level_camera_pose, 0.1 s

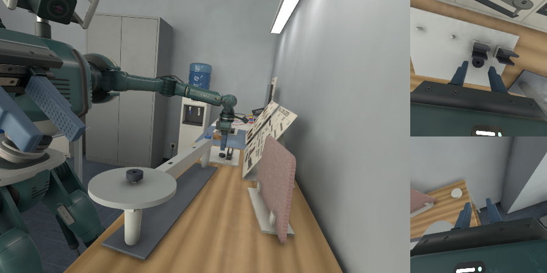R -135 57 209, 77 59 -26, -33 0 -94, 34. L 116 275 1049, 0 100 -1, -18 -1 -98, 47. Base. Camera 337, 2 22 97, 99 -11 0
R466514302577559474467500406034 L529569512500600499482499402047 B500500500

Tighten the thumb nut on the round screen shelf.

L529575512500600499483499402047
